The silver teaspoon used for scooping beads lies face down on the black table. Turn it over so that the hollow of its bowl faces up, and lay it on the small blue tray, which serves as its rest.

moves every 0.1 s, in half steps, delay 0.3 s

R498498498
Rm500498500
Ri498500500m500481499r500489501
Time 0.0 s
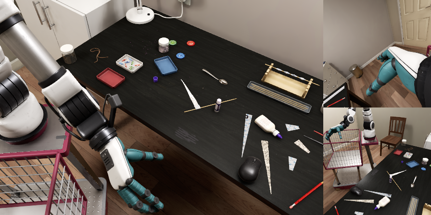C550 R501638311581558496497498400096t515488623i521606624m504606625r487607622e402541372

Ri496500500m500456485r500458494
Ri495500500m502444462r502436467
Ri496500500m502457456r503447447
Rm502480467r502475456
Rr501495477
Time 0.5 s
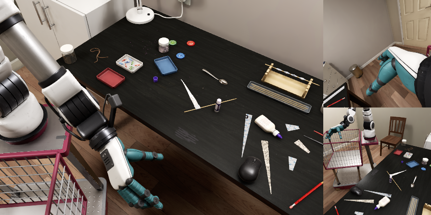C550 R500638311581558496497498400077t515488623i517605624m505554601r488552605e402541372

Rm500498493r500499493
Rt500501501i500498501m500500495r500500495
R500498504502502500500t500512501i500483501r500501496
R503498514504504500500i500484501
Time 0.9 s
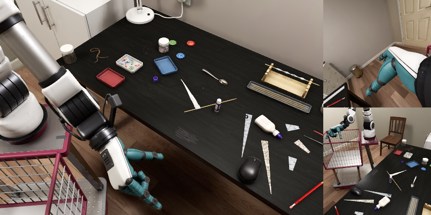C550 R500638311581558496497498400071t515488623i515605624m506543577r490539569e402541372

R506498534508510497500t500514501i500487500
R512498555512516497500i500489500
R518502581518522497500t500505498i500487500
R523508601522526496500t500509499i500487500
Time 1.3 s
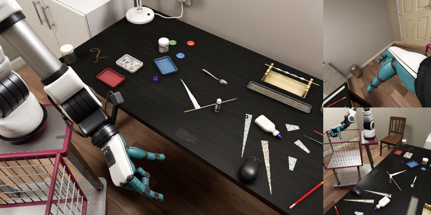C550 R502638314581558495493501400051t515501626i515589625m506544574r490540566e402541374

R526512614524530496500t500512500i500488500
R527516620524530496500t500513500i500488500
R527518620524530496500t500511500i500489500
R527522622524530496500t500510500i500495500e553514516
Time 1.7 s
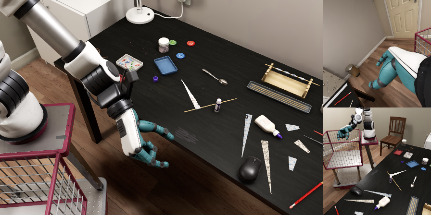C550 R508640339581557487472518406031t515512624i516573625m506543574r490540566e405541380

R527524620524530496500t500509500i500496500
R527526616524528496500t500510500
R527530622524528494500t500503499i500493498
R527530616522528494500t501515496i502481494m500500498r500500497
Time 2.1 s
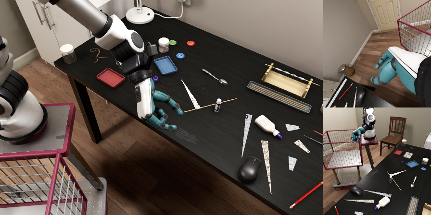C550 R513645362580557479456532416016t515523624i516565626m506543574r490540566e415544384

R527532618522528496500t500504499i500495499m501500500r500500499e574538531
R527534616522526496500t501514496i502489496m500500498r500500498e574542531
R526536612522526496500t499496502i498512503m500500501r500500502
R529540618522526496500t499495502
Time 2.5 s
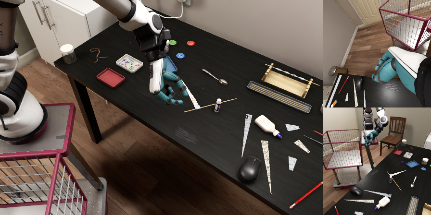C550 R520653391576559471439547436000t516535622i517553623m506543573r490540565e430550391

R526538614520524495500m500500502
R526540614522526494500
R526544614522526494500
R528546612522526496500e560568548
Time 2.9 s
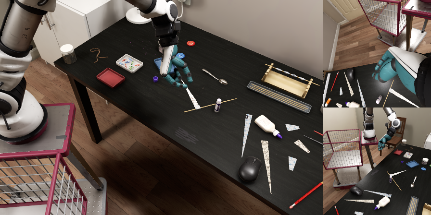C550 R525661413572561467431556454006t515531624i515562625m506544574r490540566e445560400

R526546614522526496500e556572548
R526546610522526494500
R526550610522526494500
R528554608524526494500
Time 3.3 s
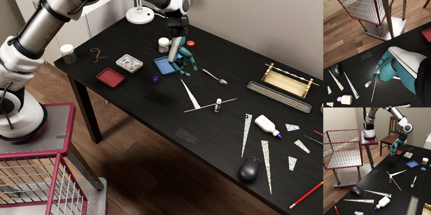C550 R532673442566565462426565481008t515530624i515563625m506544575r490540566e457575411

R528556606524528494500
R528558608524528494500e538602549
R529560602526530494500e537610541
R529566598528532494500e531618542
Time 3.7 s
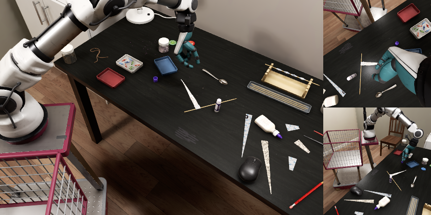C550 R537684463561568459427568505008t515530624i515563625m506544575r490540566e465593424

R526564584526530494500e521612539
R525560566524526494500
R521550545518520495500
R514542529512512495500
